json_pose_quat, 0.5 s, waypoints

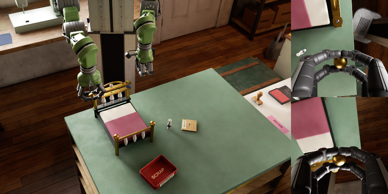R 519 -63 196, 0 1 -100, 24 -97 -1, 0, tips 18 -9 130, 18 6 130, -18 6 130, -18 -7 130. L 348 167 192, 0 0 -100, -96 -28 0, 0, tips 19 8 129, 18 -4 130, -18 -5 130, -18 8 130. Base. Camera 1485 98 1117, -72 5 -69, 4 100 3
{"right": {"position": [0.519, -0.063, 0.196], "rotation": [0.003, -0.992, -0.123, -0.002], "gripper": 0.000, "thumb": [0.018, -0.009, 0.130], "index": [0.018, 0.006, 0.130], "middle": [-0.018, 0.006, 0.130], "ring": [-0.018, -0.007, 0.130]}, "left": {"position": [0.348, 0.167, 0.192], "rotation": [0.002, -0.799, 0.602, 0.001], "gripper": 0.000, "thumb": [0.019, 0.008, 0.129], "index": [0.018, -0.004, 0.130], "middle": [-0.018, -0.005, 0.130], "ring": [-0.018, 0.008, 0.130]}, "base": [0.000, 0.000, 0.000]}

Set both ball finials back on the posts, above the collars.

{"right": {"position": [0.453, -0.063, 0.193], "rotation": [0.001, -0.951, -0.309, -0.003], "thumb": [0.018, -0.001, 0.125], "index": [0.018, -0.008, 0.121], "middle": [-0.018, -0.008, 0.121], "ring": [-0.018, 0.007, 0.122]}, "left": {"position": [0.374, 0.100, 0.193], "rotation": [0.001, -0.993, 0.119, -0.002], "thumb": [0.019, 0.001, 0.124], "index": [0.018, 0.010, 0.121], "middle": [-0.018, 0.008, 0.122], "ring": [-0.018, -0.007, 0.121]}}
